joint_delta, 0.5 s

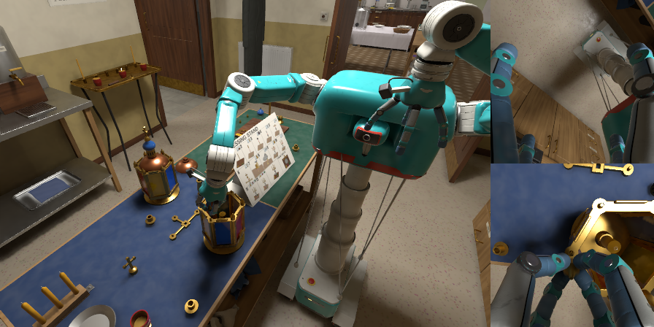R joints 92 53 -103 68 -83 76 70, 579 -375 1042, 5 -24 -97, -77 61 -19, 10, tips 0 -12 122, 11 0 122, 0 11 122, -12 0 122. L joints 114 35 -58 74 -67 116 -17, 412 67 1359, 0 0 -100, 0 -100 0, 126, tips 0 73 123, 73 0 123, 0 -73 123, -73 0 123. Torso joints 541. Base. Camera 1007 15 1645, -69 -41 -60, -51 86 -1

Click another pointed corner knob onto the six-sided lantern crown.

R470482505466508483480490t500516490i476500483m500477485r522500486 L499500500499499500499500
